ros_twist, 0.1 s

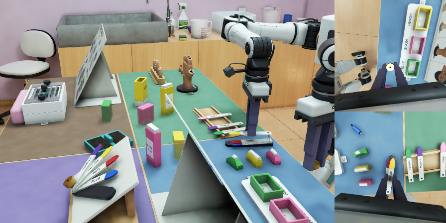R 466 -69 870, 0 0 -100, -46 -89 0, 17. L 506 199 913, 0 0 -100, 100 -1 0, 25. Base. Camera 1124 647 1342, -42 -82 -40, -89 46 -1

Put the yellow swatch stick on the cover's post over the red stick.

right_twist: {linear: {x: -0.001, y: 0.002, z: -0.008}, angular: {x: 0.00, y: 0.00, z: 0.00}}
right_gripper: {position: 0.000}
left_twist: {linear: {x: 0.000, y: 0.000, z: 0.000}, angular: {x: 0.00, y: 0.00, z: 0.00}}
left_gripper: {position: 0.000}
cmd_vel: {linear: {x: 0.000, y: 0.000}, angular: {z: 0.00}}
